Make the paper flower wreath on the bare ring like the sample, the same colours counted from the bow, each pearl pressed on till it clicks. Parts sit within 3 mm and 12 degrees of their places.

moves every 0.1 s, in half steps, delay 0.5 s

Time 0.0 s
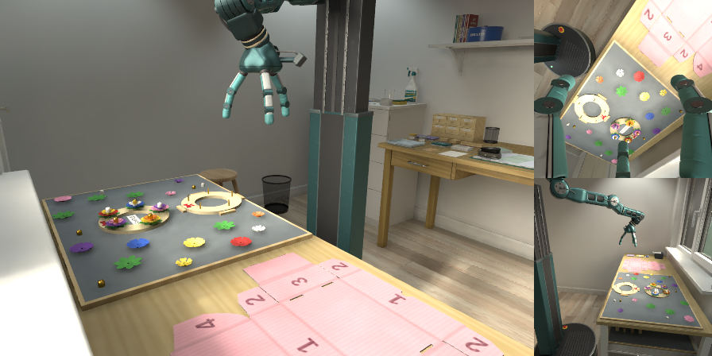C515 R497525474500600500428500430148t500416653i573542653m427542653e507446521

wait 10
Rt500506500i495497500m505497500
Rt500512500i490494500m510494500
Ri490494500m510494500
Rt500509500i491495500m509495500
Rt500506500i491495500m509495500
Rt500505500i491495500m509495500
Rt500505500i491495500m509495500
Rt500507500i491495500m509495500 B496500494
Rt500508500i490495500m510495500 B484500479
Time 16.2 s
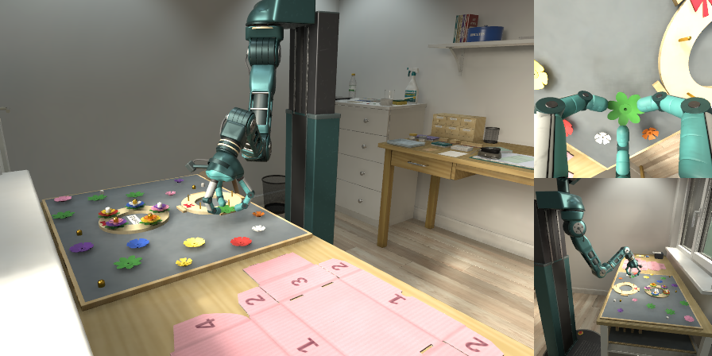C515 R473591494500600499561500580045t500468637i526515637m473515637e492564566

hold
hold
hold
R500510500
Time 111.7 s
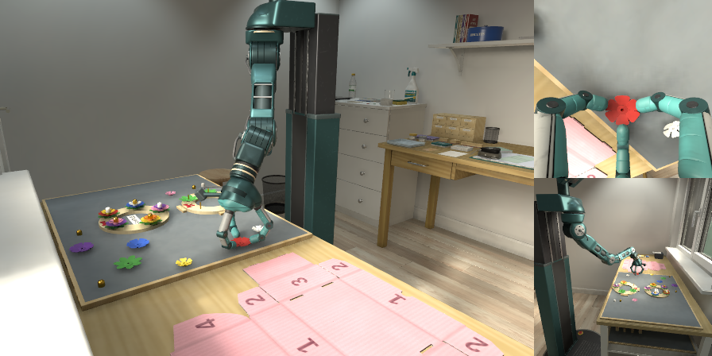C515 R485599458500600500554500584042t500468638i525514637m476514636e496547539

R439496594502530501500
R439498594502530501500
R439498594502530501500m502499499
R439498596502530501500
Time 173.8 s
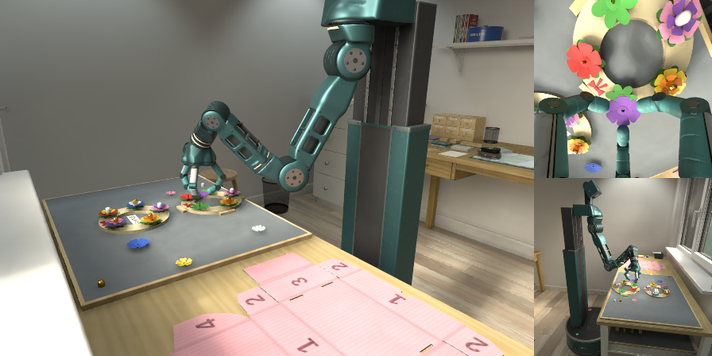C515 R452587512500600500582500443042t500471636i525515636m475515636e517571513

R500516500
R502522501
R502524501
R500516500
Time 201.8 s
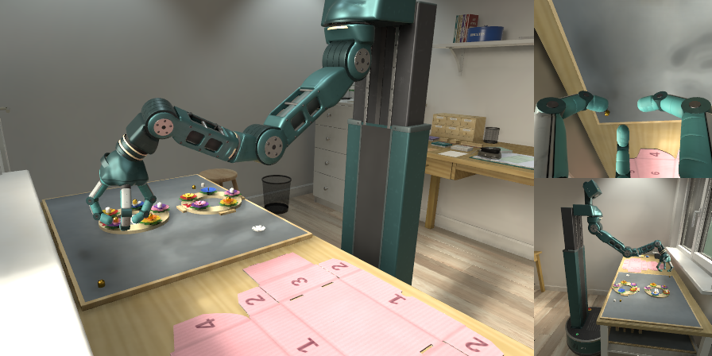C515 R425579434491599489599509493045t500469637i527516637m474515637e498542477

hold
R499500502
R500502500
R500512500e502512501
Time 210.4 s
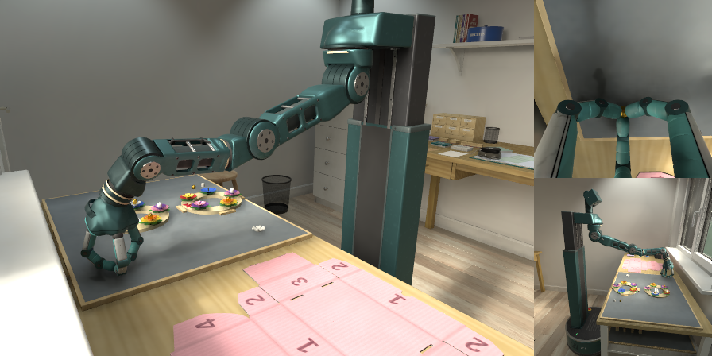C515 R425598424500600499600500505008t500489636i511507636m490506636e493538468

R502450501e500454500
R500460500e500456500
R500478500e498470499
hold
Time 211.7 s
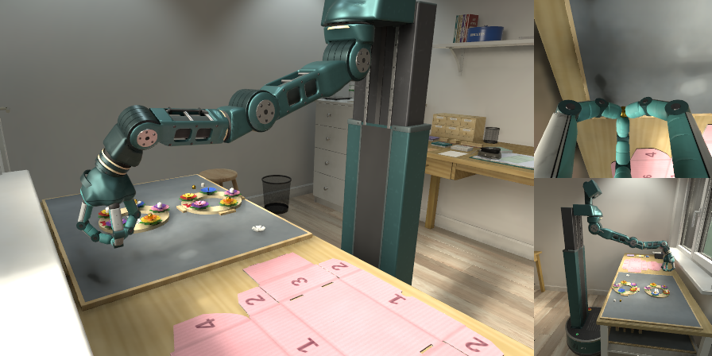C515 R425583424500600500600500505008t500489636i511507636m490506636e493522468

R532504606501522498500
R531506608503522499500
R531506608503524499500
R531506608503524499500
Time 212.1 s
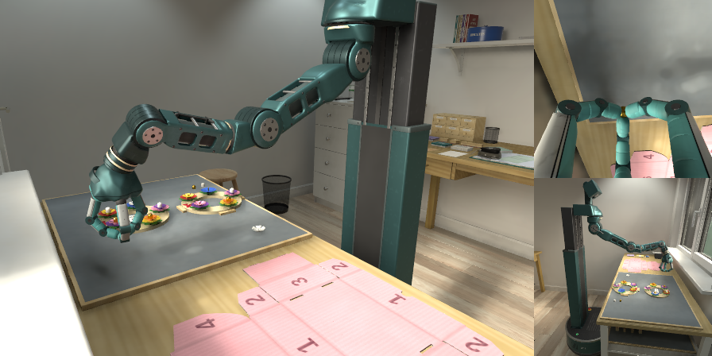C515 R427583431500600499600500499008t500488636i511506635m490506636e496535473

R531506608501524498500
R531508608501524498500
R531506608503522499500
R531506608503522499500
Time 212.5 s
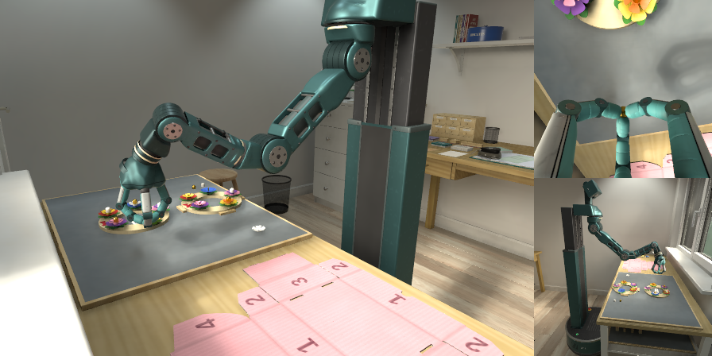C515 R434584453500600499599500484008t500488636i511506635m490506636e502552485

R530506606502524501500
R530506606500524500500
R530504606501522498500
R525504587503518499500
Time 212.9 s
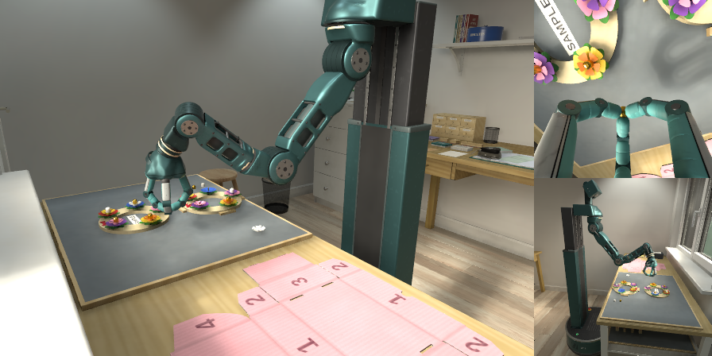C515 R441585475500600499594500467008t500488636i511506635m490506636e507562496

R520504565503514499500
R511502537
R504500514500504500500
hold
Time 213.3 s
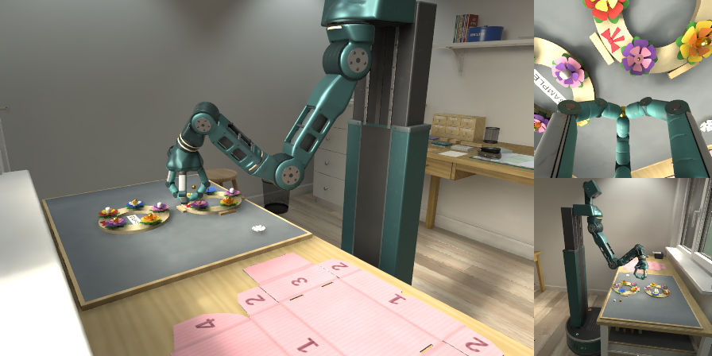C515 R447587498499600499588500452008t500488636i511506635m490506636e513568507

hold
R498516499
R497530501
R500532500
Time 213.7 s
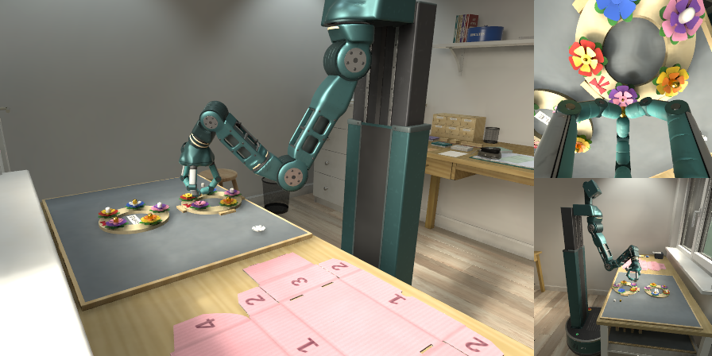C515 R452587512500600500582500443008t500488636i511506635m490506636e516571513

R500522500
R500512500
hold
hold
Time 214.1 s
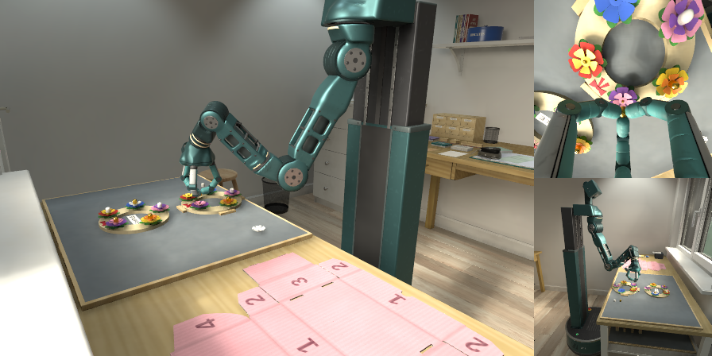C515 R451588512500600500582500442008t500488636i511506635m490506636e517571513

hold
R500506500t500506496i490494492m510494492
R500512500t500510493i485491487m515491487
R500518500
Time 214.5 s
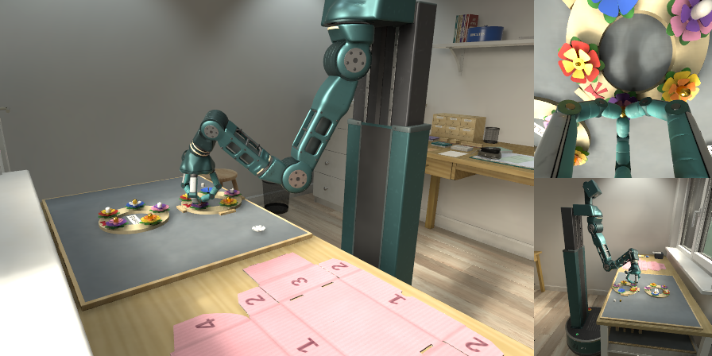C515 R451593512500600500582500442008t500488636i511506635m490506636e519572514

R500522500
R500526500i485491488
R500528500t500511493
R500526500
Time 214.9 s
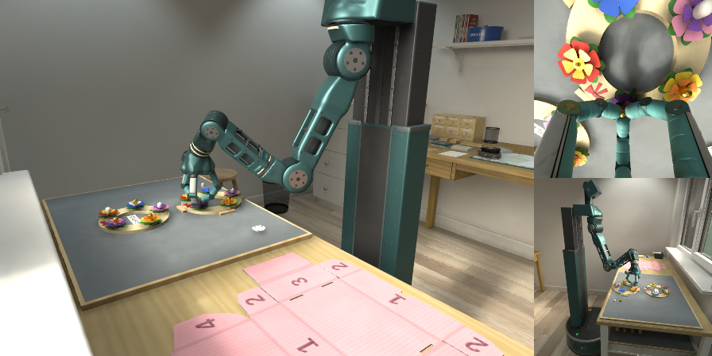C515 R451594512499600500582500442008t500488635i511506635m490506636e519573514

R500522500
R500512500
R500500500
R500496500
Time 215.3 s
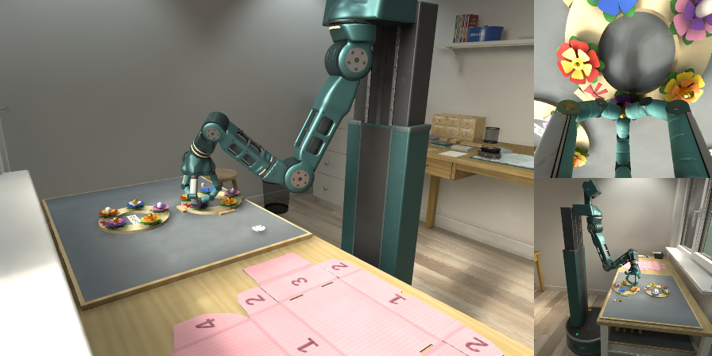C515 R451594512498600500582501442008t500488635i511507634m489506635e520573514

R500492500
hold
hold
R500498500
hold
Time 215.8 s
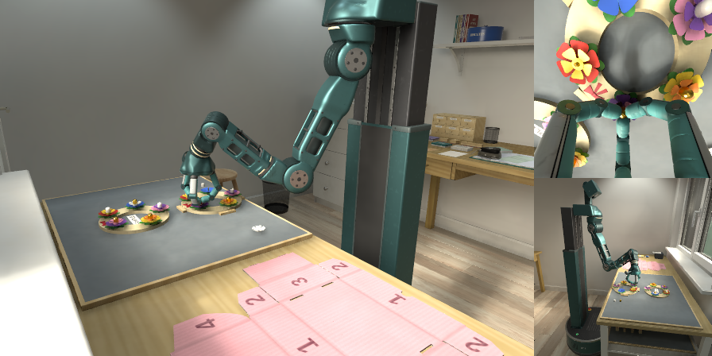C515 R451594512499600500582500442008t500489635i511507635m490506635e520573514

Rt500509494i488493491m512493491
R500502500t500503498i496497497m504497497
R500504500t500499500i501500500m499500500
R500504500t500498500m499501500
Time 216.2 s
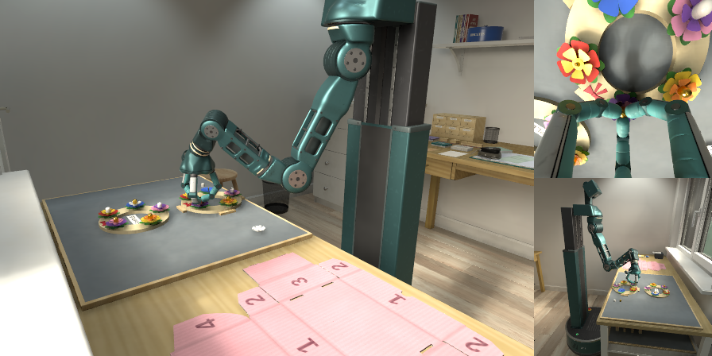C515 R451593512500600500582500442007t500489636i511506635m490506636e519572514

Rt500497500i502501500m498501500
Rt500497500i502501500m498501500
R500498500t500494500i506503500m495503500
R500496500t500489500i510506500m490506500
R501490498t500484502i514508501m486508500
R506476495500496500500t500484504i516509508m484509506
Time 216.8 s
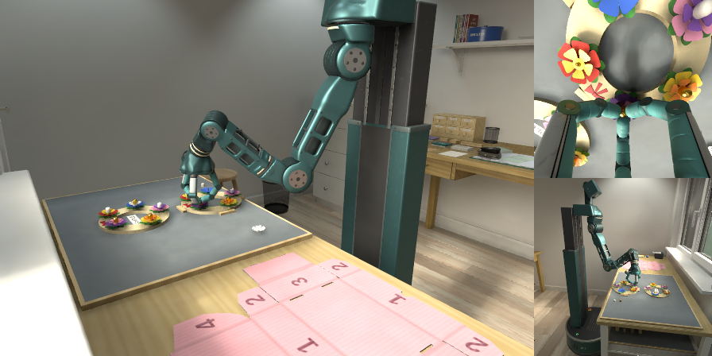C515 R451594512500600500582500442009t500488636i512507636m489506636e519573514

R516464488500492500500t500485509i514508511m486508510
R536468471500482500500t500490509i509505509
R556480455501470498500m495503505
R570492444501464498500t500497503
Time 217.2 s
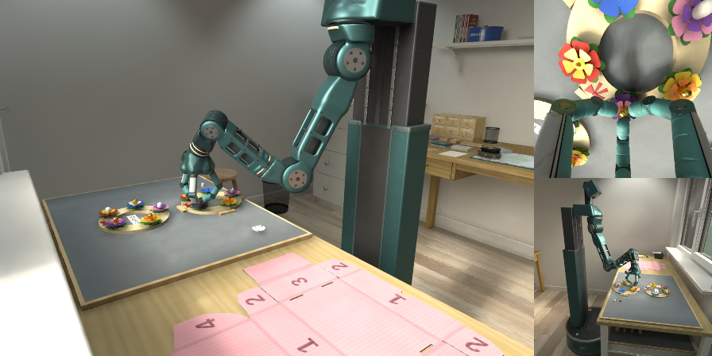C515 R451593512500600500582500442021t500481636i517510636m484509636e519572514

R575500442500462500500t500497502
R577504442500460500500t500500499
R577506442501460498500
R575508442499460497500
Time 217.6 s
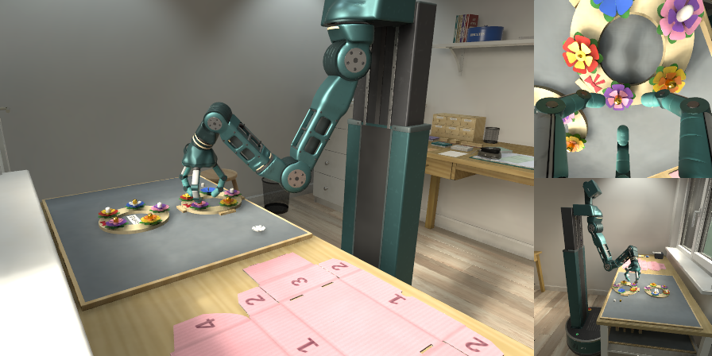C515 R455587509499600500585500448060t500462644i534519645m467519645e519572512

R575508442499460497500
R575506442498462499500
R572506443498462499500
R559504453500468500500
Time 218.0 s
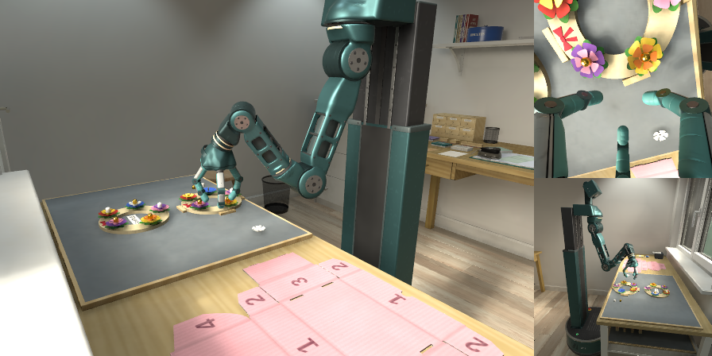C515 R470587498499600501596501473064t500459648i535520647m466520646e530576511

R542504467501478498500
R522502482499488497500
hold
R500500500
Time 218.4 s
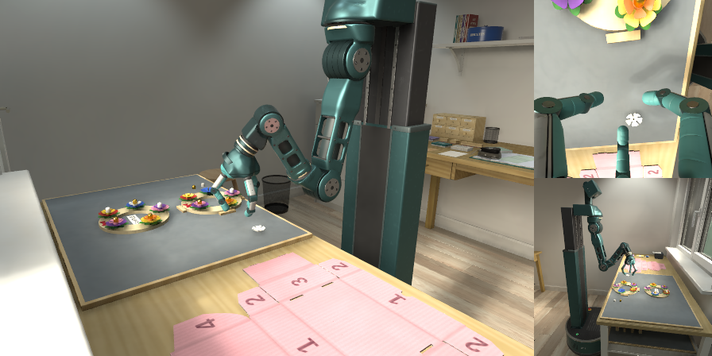C515 R486588485500600501600500501063t500460646i535520647m466520646e540579511

hold
R500502500t500502498i497499496m503498496
R502516501t500505493i496497493m505497493
R504534501500502500500
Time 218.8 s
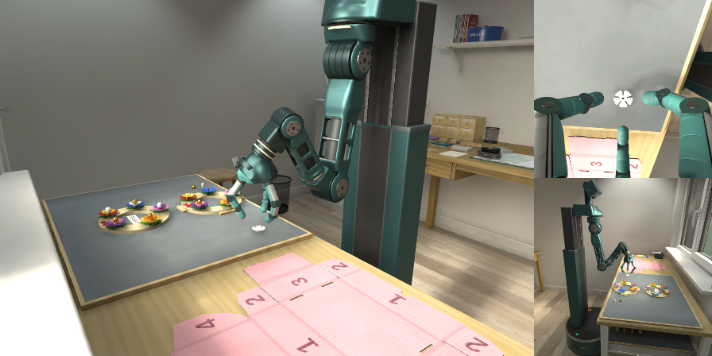C515 R495589478500600501598500519063t500461646i535520647m466520646e545579512

R504544501i496498493m504498493
R504542501t500501498i496498496m504498496
R502532501t500501499i496498497m504498498
R500518500t500502498i496498499m504498500
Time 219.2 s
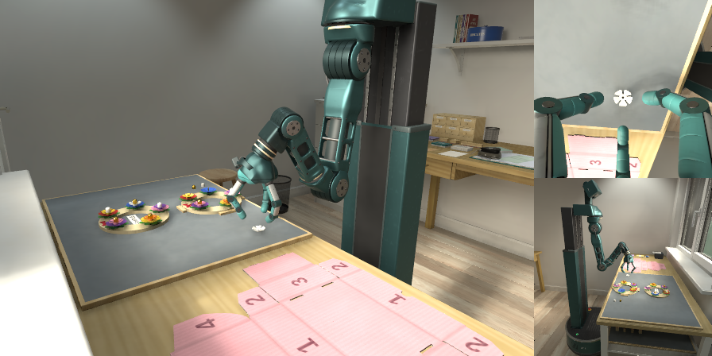C515 R495589478500600500598500519062t500461646i534520646m466519645e545579512

Rt500503498i496498500m504497500
R500502500t500504498i496497500m505497500
Rt500504499i496497500m505497500
Rt500503500i495497500m505497500
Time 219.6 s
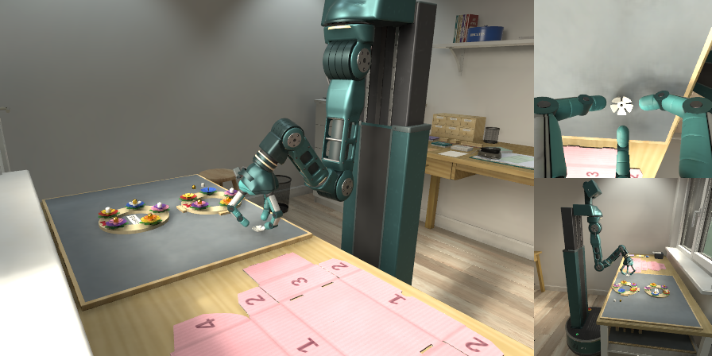C515 R496597478500600500598500518049t500466639i528516637m472516637e550580517

Rt500503500i495497500m505497500
Rt500505500i496497500m505497500
Rt500505500i495497500m505497500
Rt500505500i495497500m505497500
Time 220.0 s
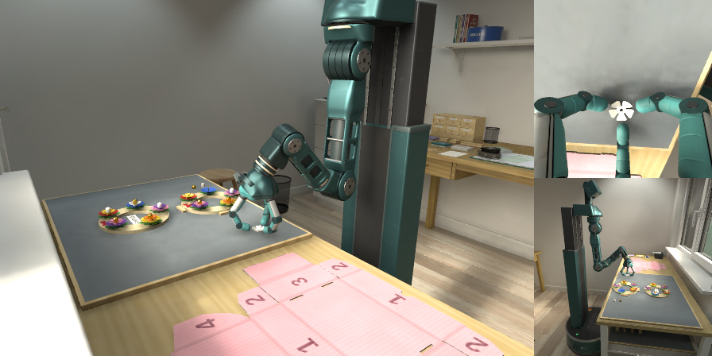C515 R496599478500600500598500518041t500469637i524514637m477513637e551580518

R500498500t500500499i498499499m501499499
R499496502
R497486503
R493474510500504500500
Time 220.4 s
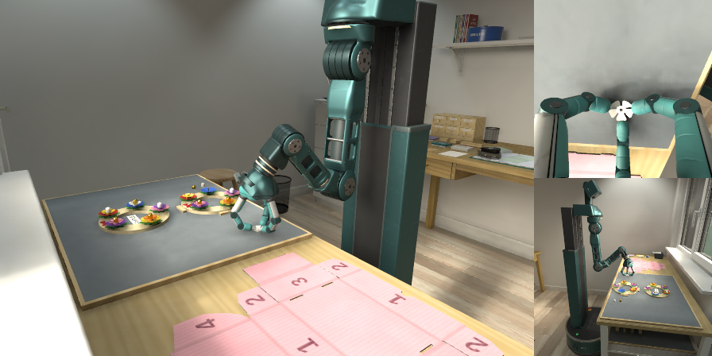C515 R496599478500600500598500518029t500473636i519511637m483510637e551580518

R480464529500512500500t500502500i498499499m502499499
R467458551500522500500
R455466570500528500500
R447480584500534500500
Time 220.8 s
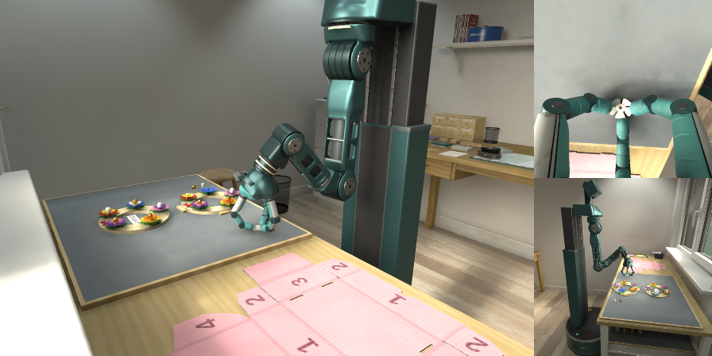C515 R496599478500600500598500518025t500474636i517510637m485509637e551580518

R443488589502536501500
R443488589502536501500
R443488589502536501500
R443490589502536501500
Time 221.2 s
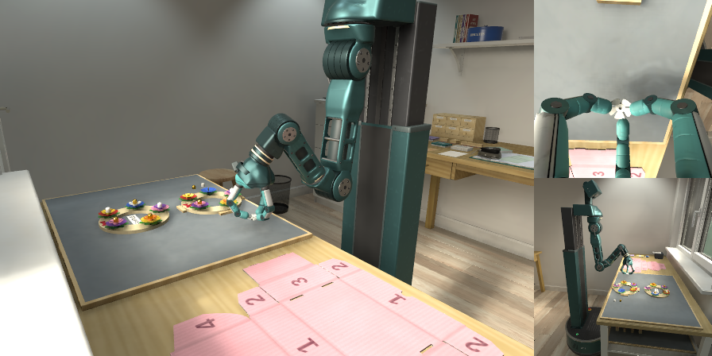C515 R492592484500600500599500510025t500474636i517510636m485509636e547580515

R442494591502536501500
R443498589502536501500
R443502589502536501500
R443502589502536501500
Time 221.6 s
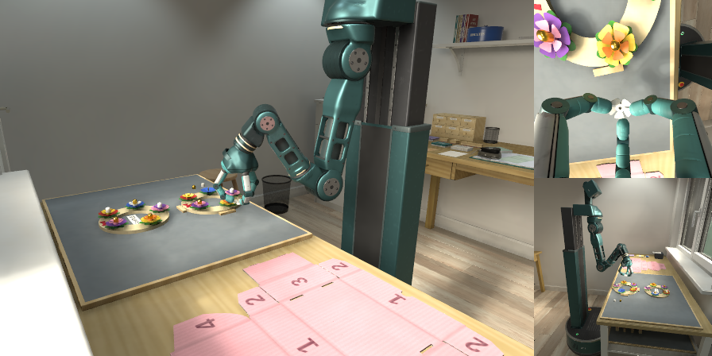C515 R481588502500600499599500485025t500474637i517510636m485509636e540579516

R443502589502536501500
R444502585502536501500
R455502570501528503500
R468500549501520503500
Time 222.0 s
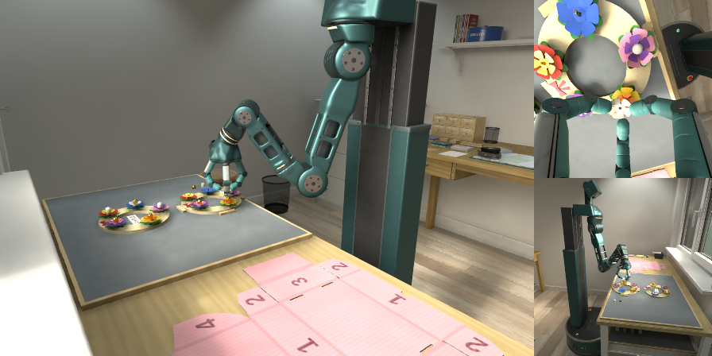C515 R469587521500600499592499460025t500474637i517510636m485509636e530577519

R484500524
R496500507502504501500
hold
hold
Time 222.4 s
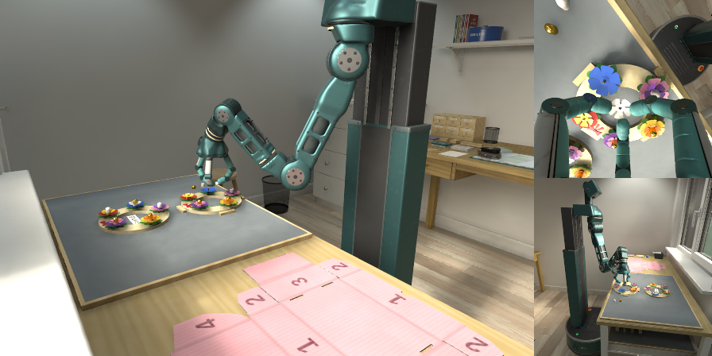C515 R457587539501600500578499438025t500474637i517510636m485509636e520573524

hold
hold
R499506496
R500512494
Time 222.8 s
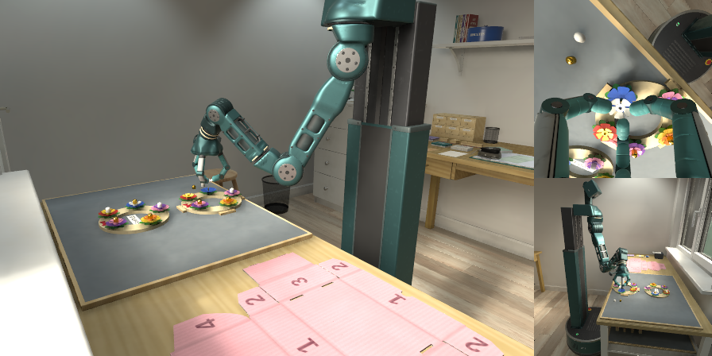C515 R453588546500600500572500431025t500474637i517510636m485509636e516571527

R500516494
R501516498
R500516500
R500516500
R500516500
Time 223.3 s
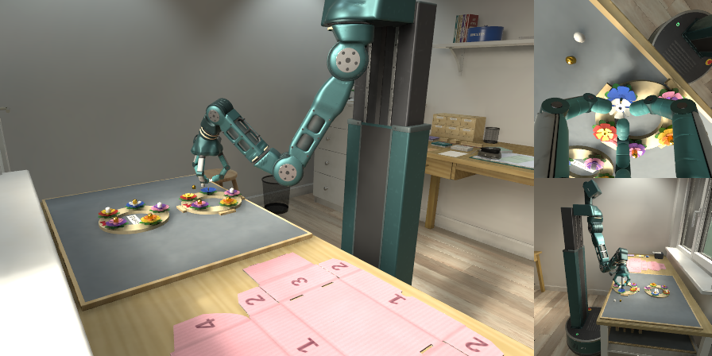C515 R453588546500600500572500430025t500474637i517510636m485509636e517571526

R500514500
R500508500
hold
hold
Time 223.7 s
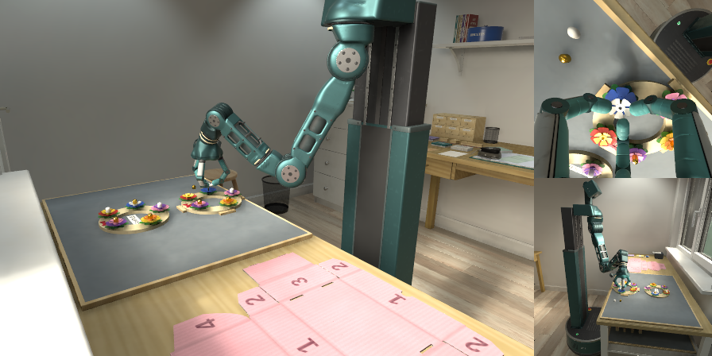C515 R453591545500600500572500430025t500474637i517510636m485509636e519572526

hold
Ri499500499m501500499
Rt500499500i504502500m496502500
Rt500496501i508505500m490506500
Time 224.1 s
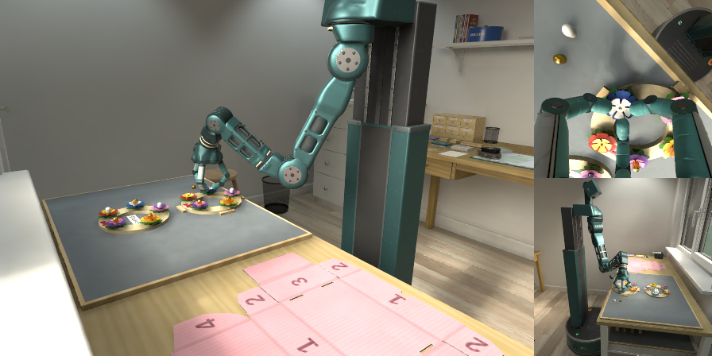C515 R453594545500600500572500431025t500474637i517510636m485509636e520573526

Rt500495501i509505500m489507500
Rt500496499i507504500
Rt500498499
R496496505500502500500
R490486513500504500500
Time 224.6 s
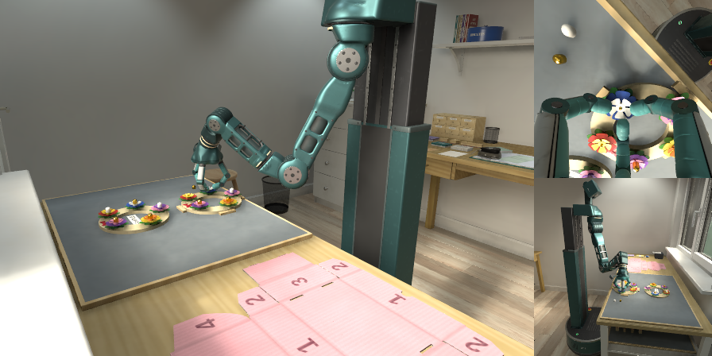C515 R453594545500600500572500431027t500474637i518510636m484509636e520573526

R476482530500510500500
R459488552500516500500
R446494567500522500500
R441496574500524500500
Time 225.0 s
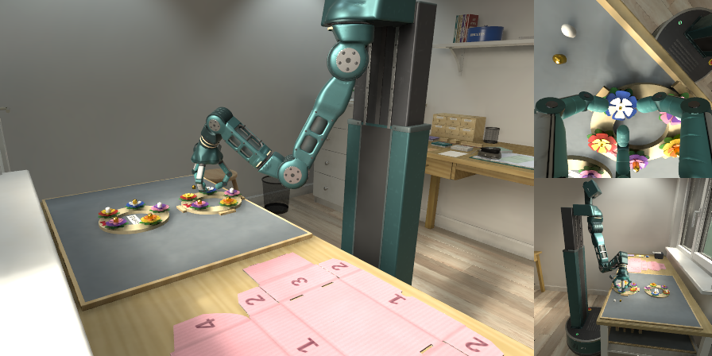C515 R453594545500600500572500430044t500469636i526515636m474515636e520573526

R448494567500522500500
R461492551499516502500
R476492530501510503500
R490496512
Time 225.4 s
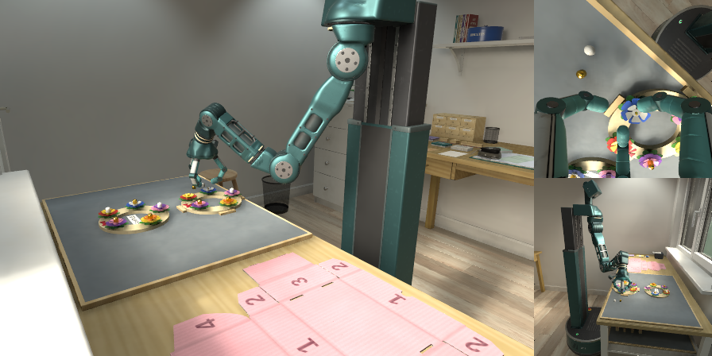C515 R447591553500600500566500424045t500469636i526515636m473515636e514570528

hold
hold
hold
R501518503t500504500i495497500m505497500
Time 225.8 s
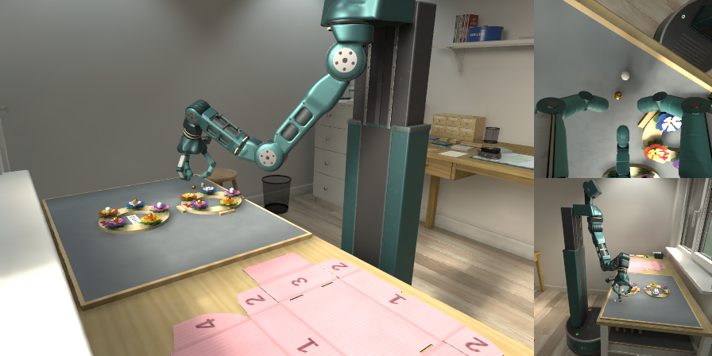C515 R437590565500600499554499416045t500469636i526515636m473515636e504562535

R501534504t500509500i491495500m509495500
R501540504t500511500i491495500m510494500
R499534502t500501499i500500499m500500499
R500526500t500500499i500500499m500500499
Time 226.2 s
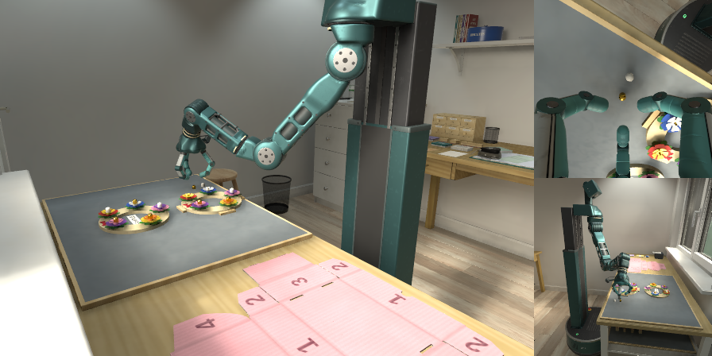C515 R436590566500600500553500415045t500469636i526515636m473515636e503562536

R502518501t500501500i498499500m502499500
R500510500
R500504500t500504501
Rt500501500m501500500
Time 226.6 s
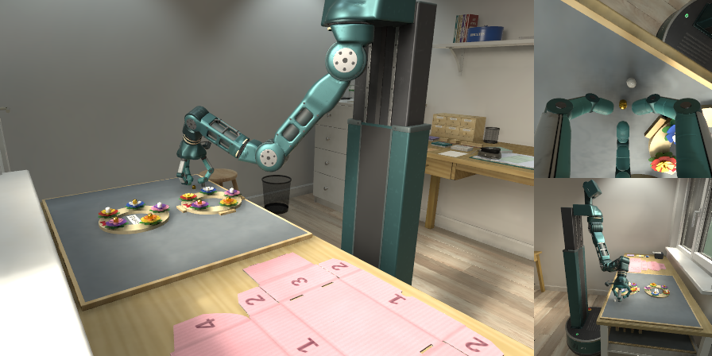C515 R436596567500600500554500416027t500478636i519511636m481511636e504563535

Rt500501500m501500500
hold
Ri499499500m501499500
Rt500502500
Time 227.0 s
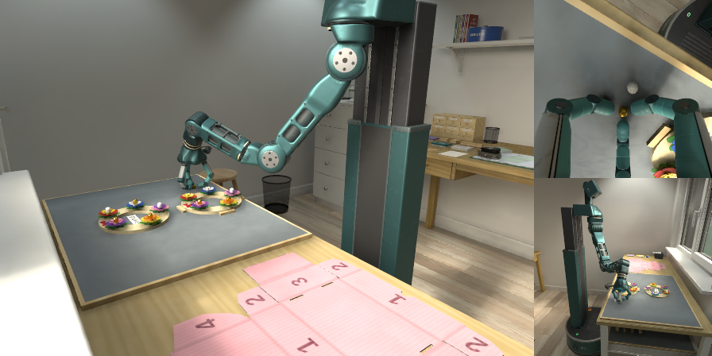C515 R436600567500600500554500416025t500479636i518510636m482510636e506564535

Rt500505500i496498500m504498500
Ri496498500m504498500
Rt500504500i496498500m504498500
Rt500504500i496498500m504498500
Rt500504500i496498500m504498500
Rt500504500i496498500m504498500
Rt500500499i499500500m501500500
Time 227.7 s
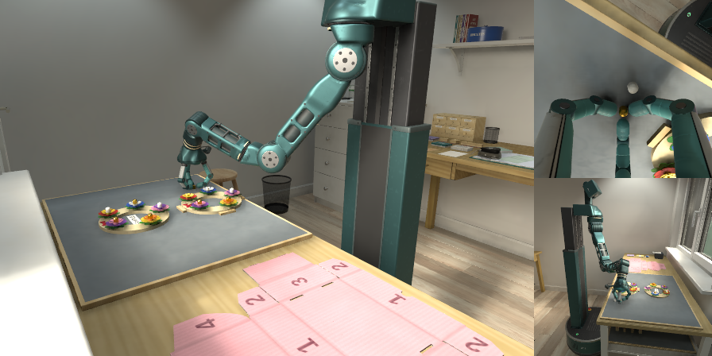C515 R436600567500600500554500416017t500483636i515509636m485509636e506564535

Rt500501498i497498497m503498497
R500500500t500503497i494497495m506497495
R500496500t500505497i493496495m507496495
R503484497
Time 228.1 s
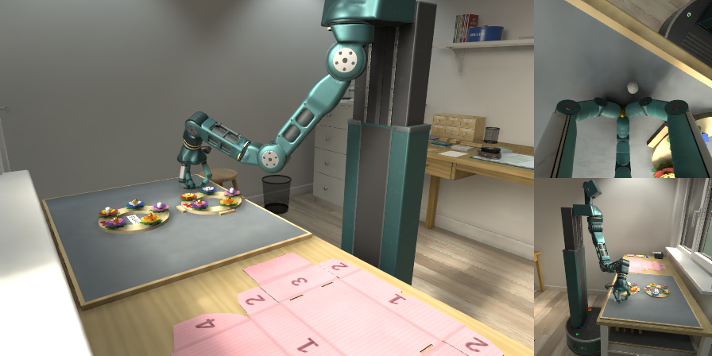C515 R436600567500600500554500416008t500487637i511506637m489506637e506564535

R507472492
R521462473500496500500
R539460449
R556470427498494499500
R563480419499492497500
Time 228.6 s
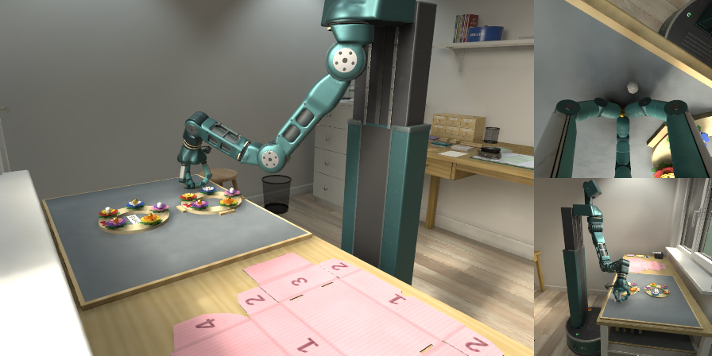C515 R436599567500600500554500416007t500488636i510506636m490506636e506564535

R555482431501492498500
R541482450
R523490474
hold
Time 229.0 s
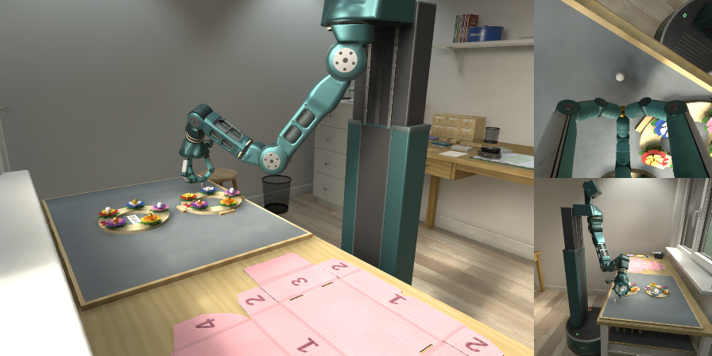C515 R440592562499600500555500416007t500488636i510506636m490506636e507565533

hold
hold
R500514500
R500528500
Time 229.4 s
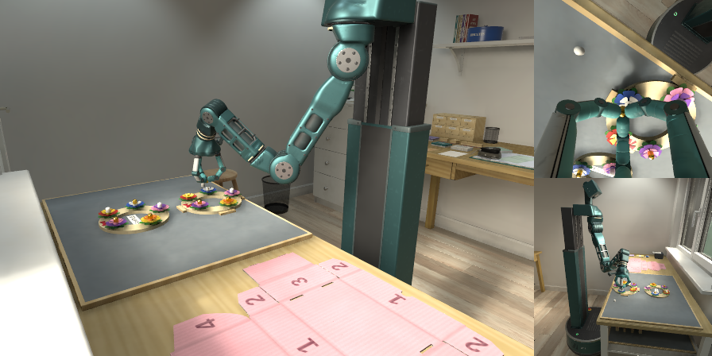C515 R451588548499600501559501419007t500488636i510506636m490506636e514570526

R500530500
R500522500
hold
hold
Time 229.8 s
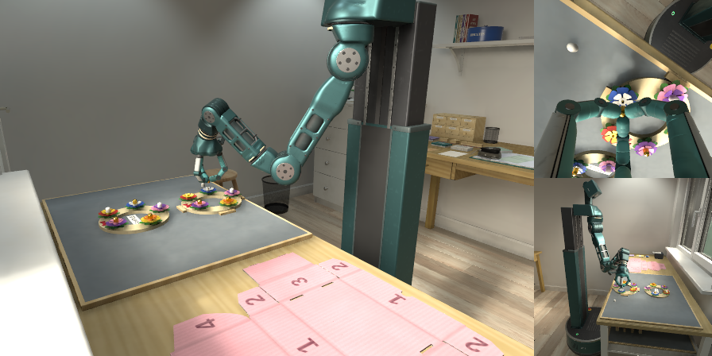C515 R452588546500600500559500419007t500488636i510506636m490506636e515570526

hold
R500508500t500505497i492495493m508495493
R500514500t500509494i487492489m513492489
R502518501t500511493i485491487m515491487
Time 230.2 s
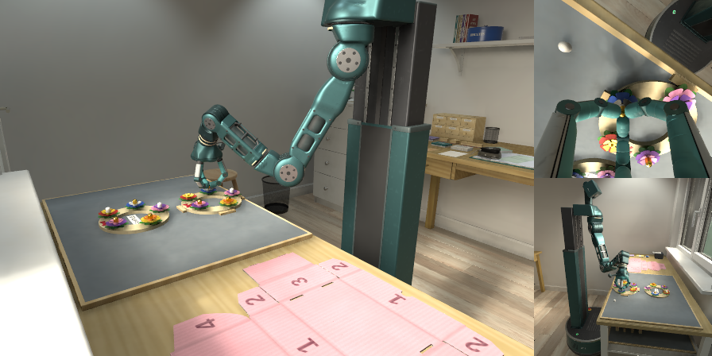C515 R452593546500600500559500419007t500488636i510506636m490506636e517572526

R502524501m515491487
R500526500
R500528500t500511492
hold
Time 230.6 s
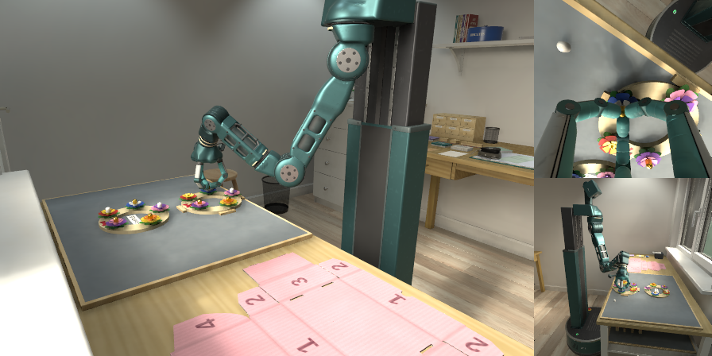C515 R452593546500600500559500419007t500488636i511506636m490506636e518572526

R500522500
R500512500
R500502500
R500496500
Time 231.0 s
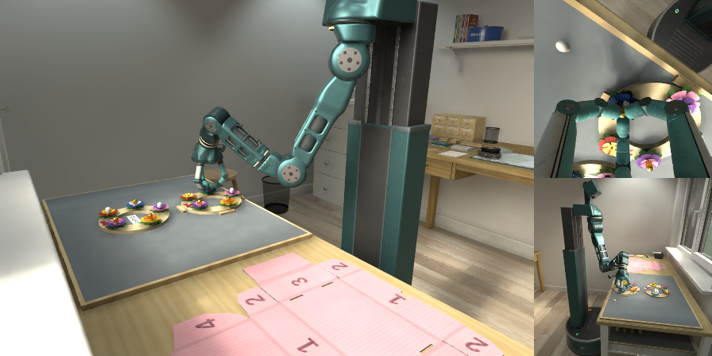C515 R452594546499600501559501419008t500488635i511506635m490506635e518572525

R500492500
hold
hold
hold
